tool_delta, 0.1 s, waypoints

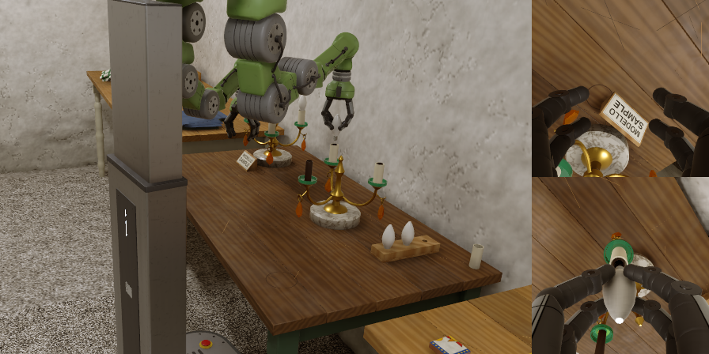R 259 436 1720, 1 100 0, 97 -1 -25, 7, tips 19 -12 145, 18 11 146, -18 14 145, -18 -14 146. L -63 562 1985, 0 100 0, -93 0 37, 63, tips 19 40 147, 18 -39 146, -18 -40 147, -18 40 146. Base. Camera 722, 2 34 94, 100 -5 0

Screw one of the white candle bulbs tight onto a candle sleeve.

R501498501501501499493t499503499i500493498m500494498r500508498 L500500500500500501501t500499500i500500500m500500500r500500500 B500500500
